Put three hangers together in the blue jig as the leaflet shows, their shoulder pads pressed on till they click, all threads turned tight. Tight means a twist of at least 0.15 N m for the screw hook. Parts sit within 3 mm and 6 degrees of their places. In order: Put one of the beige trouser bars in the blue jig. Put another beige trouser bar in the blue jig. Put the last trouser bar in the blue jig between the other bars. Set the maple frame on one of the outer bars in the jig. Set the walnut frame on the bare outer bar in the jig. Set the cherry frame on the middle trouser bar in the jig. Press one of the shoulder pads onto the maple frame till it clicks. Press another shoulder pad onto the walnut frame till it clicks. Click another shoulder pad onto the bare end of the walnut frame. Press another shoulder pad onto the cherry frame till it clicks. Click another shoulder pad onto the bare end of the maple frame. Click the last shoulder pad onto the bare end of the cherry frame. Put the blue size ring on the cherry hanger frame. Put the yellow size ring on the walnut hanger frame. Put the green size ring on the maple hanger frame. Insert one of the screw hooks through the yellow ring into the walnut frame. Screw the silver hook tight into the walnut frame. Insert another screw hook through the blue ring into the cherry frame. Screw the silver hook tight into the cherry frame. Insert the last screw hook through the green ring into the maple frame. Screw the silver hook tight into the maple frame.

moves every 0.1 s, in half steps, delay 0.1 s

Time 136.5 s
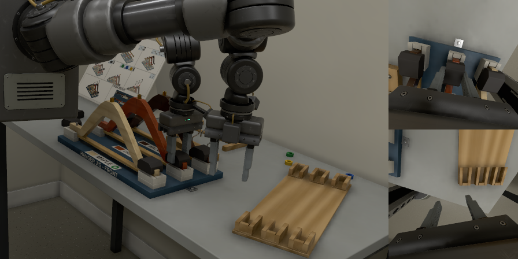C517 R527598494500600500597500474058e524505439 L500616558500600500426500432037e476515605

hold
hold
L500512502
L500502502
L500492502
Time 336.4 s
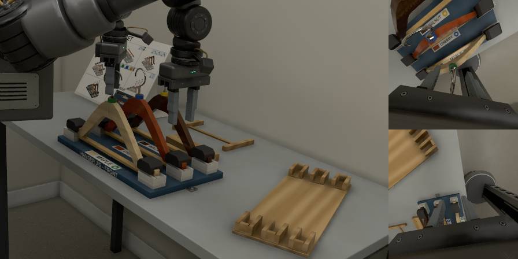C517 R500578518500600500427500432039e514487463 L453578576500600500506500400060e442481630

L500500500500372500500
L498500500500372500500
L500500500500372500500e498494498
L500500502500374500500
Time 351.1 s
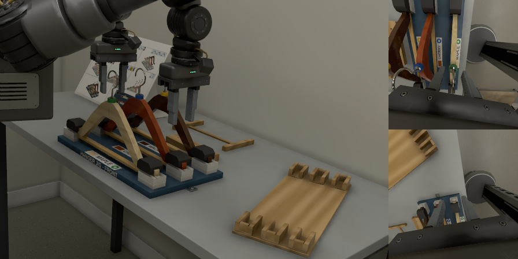C517 R500578518500600500427500432039e514487463 L453579576500600500415500448040e443482630

L498486500
L498464500
L500436500
L500416500
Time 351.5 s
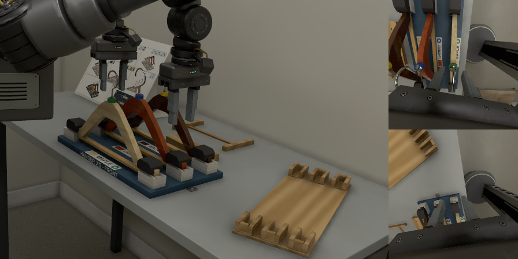C517 R500578518500600500427500432039e514487463 L453576576500600500415500448040e441480631

L497410504e442440505
L492418513
L485434528
L476448547
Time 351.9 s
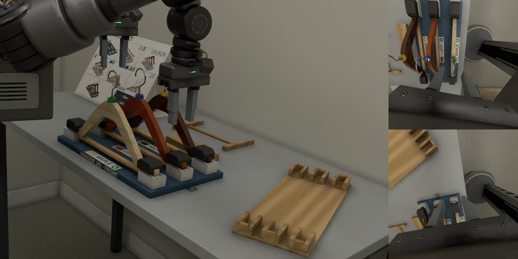C517 R500578518500600500427500432039e514487463 L452561577500600500415500448040e431470633

L467458570
L458460586
L458466586e410494567
L464476571e425498551
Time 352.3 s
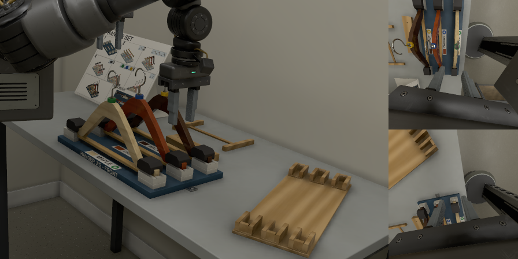C517 R500578518500600500427500432039e514487463 L447551588500600499415500448040e417467643

L477488545
L489496518
hold
hold
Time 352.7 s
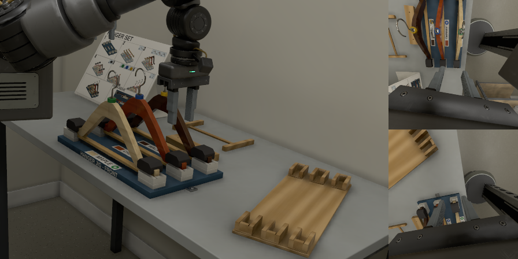C517 R500578519500600500427500432039e514487463 L441548598500600499414500448040e406467651

hold
hold
hold
hold
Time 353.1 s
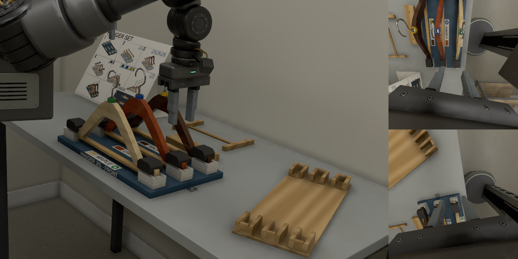C517 R500578518500600500427500432039e514487463 L441548598500600500414500448040e407467650

hold
hold
hold
hold
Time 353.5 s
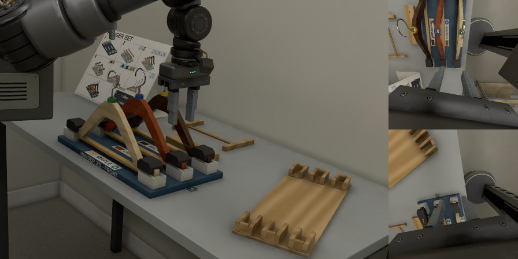C517 R500578518500600500427500432039e514487463 L442548598500600500415500448040e407467650

hold
hold
hold
hold
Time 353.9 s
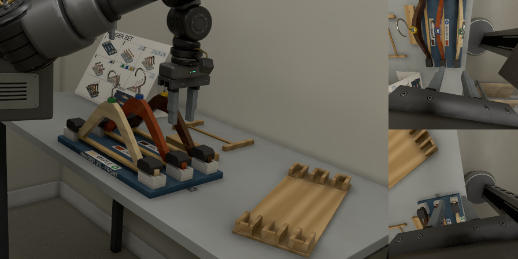C517 R500578518500600500427500432039e514487463 L442548598500600500414500448040e407467650

hold
hold
hold
hold
